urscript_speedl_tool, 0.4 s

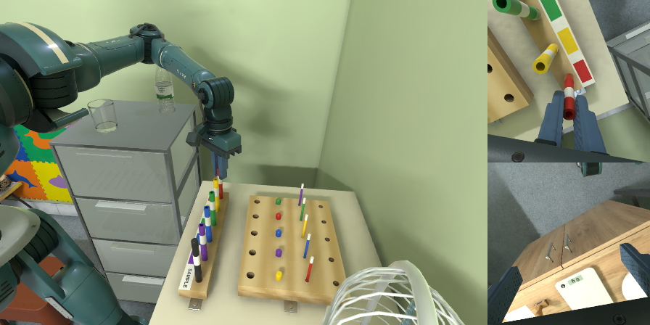R -316 171 -76, 0 100 0, 38 0 92, 110. L -54 408 584, 0 100 0, -70 0 72, 12. Base. Camera 483, 1 54 84, 100 -2 0

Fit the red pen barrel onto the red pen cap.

speedl(in_tool([0.000, 0.000, 0.000, 0.00, 0.00, 0.00]), a=5) # right
rq_move(0) # right
speedl(in_tool([-0.001, 0.001, 0.003, 0.00, 0.00, 0.00]), a=5) # left
rq_move(255) # left
set_base([0.000, 0.000, 0.000])
